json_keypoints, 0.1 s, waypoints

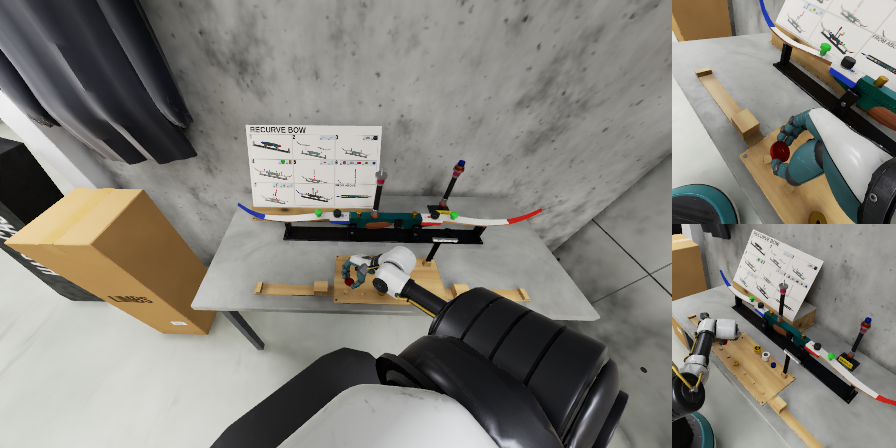R 342 -304 63, 0 38 -92, 99 -13 -5, 28, tips 15 27 123, 24 69 125, 7 71 125, -10 40 58, -21 40 52. Base. Head -34 47. Camera 55 -50 756, 56 -38 -73, -57 -82 0
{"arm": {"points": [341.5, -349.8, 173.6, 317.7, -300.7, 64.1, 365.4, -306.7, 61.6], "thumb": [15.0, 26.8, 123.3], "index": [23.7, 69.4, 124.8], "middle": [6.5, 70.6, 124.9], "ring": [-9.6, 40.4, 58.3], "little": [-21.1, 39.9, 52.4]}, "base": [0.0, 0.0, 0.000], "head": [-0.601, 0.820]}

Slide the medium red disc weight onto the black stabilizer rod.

{"arm": {"points": [366.4, -378.4, 236.9, 350.0, -329.2, 127.4, 383.4, -333.4, 125.7], "thumb": [15.8, 39.4, 120.2], "index": [23.4, 64.6, 123.6], "middle": [6.3, 63.6, 122.7], "ring": [-9.6, 41.4, 57.2], "little": [-21.1, 40.8, 51.1]}, "base": [-0.1, 0.0, 0.000], "head": [-0.597, 0.820]}
